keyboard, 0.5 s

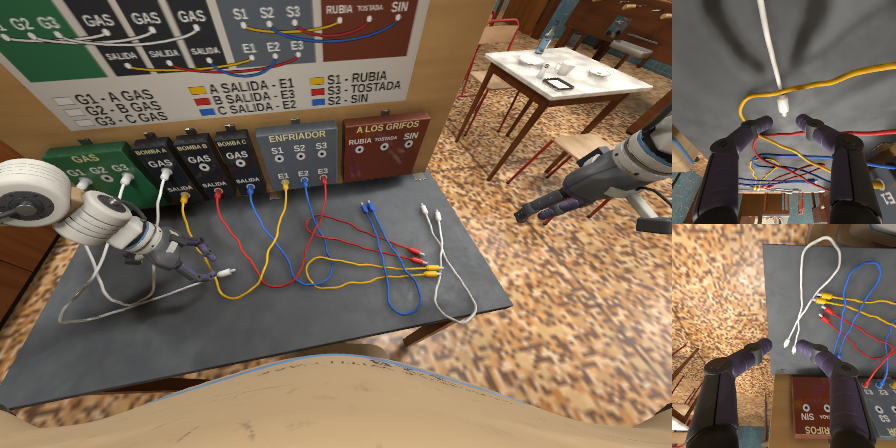R 366 324 252, -3 98 20, -99 0 -17, 27, tips 0 -22 146, 0 22 146. L -306 505 239, 33 94 10, -28 0 96, 26, tips 0 22 146, 0 -21 146. Base. Head 0 54. Camera 565, 0 81 58, 100 0 0

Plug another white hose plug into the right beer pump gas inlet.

L> d4 f23 q2
